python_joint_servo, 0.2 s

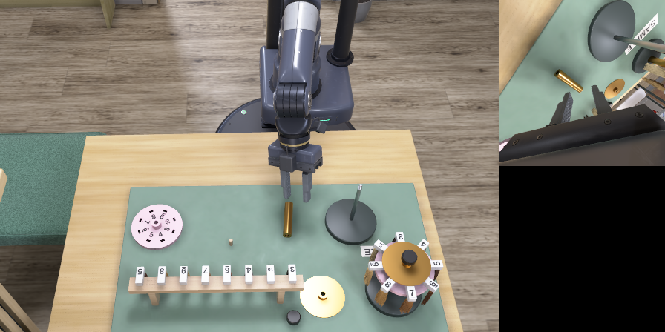R joints 8 26 80 10 48 17, 605 -44 104, 46 7 -89, 43 85 29, 39. Torso joints 268. Base. Camera 1304 -160 1144, -60 1 -80, 1 100 0
arm.servo_j([0.135, 0.450, 1.401, 0.182, 0.833, 0.305])
arm.gripper.move(0.039)
torso.move(0.268)
base.move(0.000, 0.000, 0.000)

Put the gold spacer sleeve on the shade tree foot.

arm.servo_j([0.121, 0.438, 1.437, 0.124, 0.791, 0.204])
